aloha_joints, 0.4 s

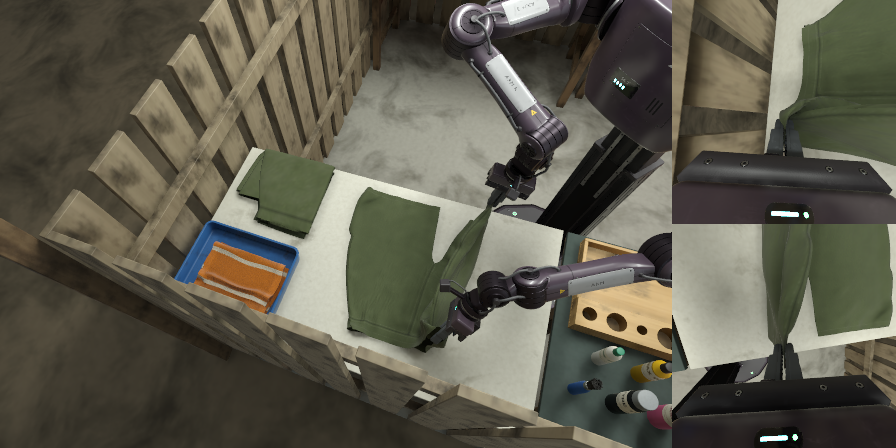R joints 89 17 -114 115 -73 -23 148, 368 -52 186, 22 -6 -97, 62 -76 19, 4. L joints 32 17 -38 64 -8 -47 -12, 703 169 123, 66 4 -75, -62 -53 -58, 2. Torso joints 881. Base. Camera 944 283 1211, -14 -44 -89, -87 48 -9
[0.561, 0.298, -0.662, 1.118, -0.145, -0.825, -0.202, 0.02, 1.559, 0.297, -1.987, 2.011, -1.282, -0.399, 2.579, 0.04, 0.881, 0.000, 0.000, 0.000]

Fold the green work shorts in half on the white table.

[0.561, 0.270, -0.675, 1.142, -0.029, -0.814, -0.131, 0.00, 1.719, 0.353, -2.031, 2.113, -1.275, -0.361, 2.608, 0.06, 0.879, 0.000, 0.000, 0.000]
